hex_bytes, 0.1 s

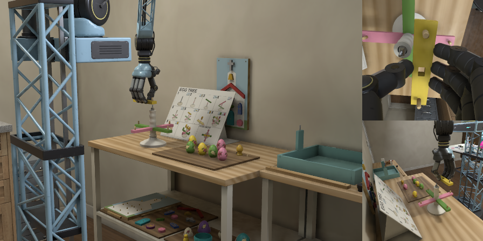R -180 284 2393, 0 100 1, -71 1 -70, 25, tips 0 -26 175, 30 23 178, 0 22 178, -30 21 178. Camera 527, 0 16 99, 100 1 0

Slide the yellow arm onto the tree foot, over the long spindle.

825796806800800800EF4800800800800800800800800800800800800
